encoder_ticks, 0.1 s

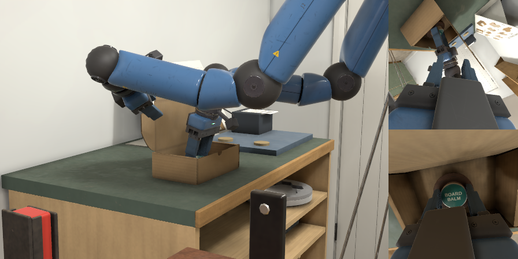R joints -29 17 80 -8 -85 31, 545 2 41, 26 -2 -96, -5 -100 0, 53. L joints 17 25 78 62 -108 43, 573 166 195, 5 -87 -50, 64 -35 68, 40. Torso joints 801. Base. Camera -188 1291 371, 49 -86 -17, -87 -50 1
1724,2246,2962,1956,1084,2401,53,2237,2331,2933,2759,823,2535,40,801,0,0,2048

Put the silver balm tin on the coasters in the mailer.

1724,2247,2951,1957,1092,2402,45,2235,2380,2810,2846,829,2660,40,801,0,0,2048
